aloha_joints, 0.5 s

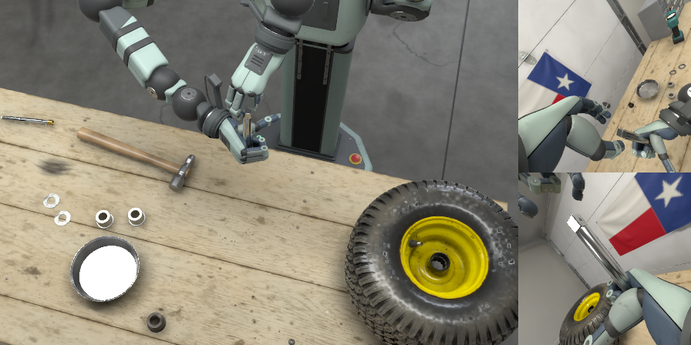R joints 106 44 63 110 -16 -4 3, 501 31 298, -26 96 -5, 97 26 -2, 46, tips 6 -25 96, 17 34 55, 5 34 54, -8 29 52. L joints 153 4 63 73 59 -36 -29, 513 -21 438, 3 -4 -100, -94 34 -4, 40, tips 13 -13 104, 20 -66 106, 5 -66 105, -8 -34 55. Torso joints 790. Camera 1081 174 1271, -46 -14 -88, -27 96 -2
[2.666, 0.075, 1.106, 1.268, 1.023, -0.624, -0.507, 0.49, 0.013, -0.013, 0.104, 0.020, -0.066, 0.106, 0.005, -0.066, 0.105, -0.008, -0.034, 0.055, 1.842, 0.775, 1.097, 1.923, -0.282, -0.076, 0.059, 0.57, 0.006, -0.025, 0.096, 0.017, 0.034, 0.055, 0.005, 0.034, 0.054, -0.008, 0.029, 0.052, 0.790]

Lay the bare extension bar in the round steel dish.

[2.616, 0.110, 1.123, 1.409, 0.991, -0.502, -0.436, 0.28, 0.013, -0.021, 0.104, 0.020, -0.054, 0.106, 0.005, -0.056, 0.105, -0.008, -0.034, 0.055, 1.847, 0.776, 1.097, 1.925, -0.278, -0.076, 0.058, 0.59, 0.005, -0.025, 0.096, 0.017, 0.034, 0.055, 0.005, 0.037, 0.049, -0.008, 0.033, 0.046, 0.790]
